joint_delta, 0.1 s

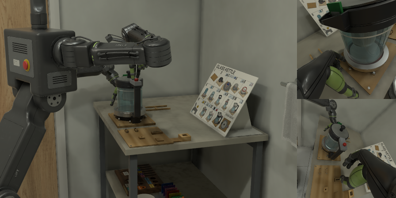R joints 97 67 -83 137 79 -68 41, 379 -165 270, -1 1 -100, 84 54 0, 27, tips 15 26 124, 23 68 125, 6 68 125, -10 40 66, -22 39 59. L joints 54 24 -42 50 85 -74 -39, 573 150 47, -30 -22 -93, -60 80 1, 67, tips 15 12 123, 16 -97 126, 6 -44 74, -10 -40 66, -21 -39 60. Torso joints 453. Base. Camera -842 -1546 623, 67 71 -24, 73 -69 0

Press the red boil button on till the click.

R500500500499500500500501t500500500i500501500m500500500r500500499l501500499 L519486501450504490468498t500499501i503504501m500500500r500500500l500500500 B500500500
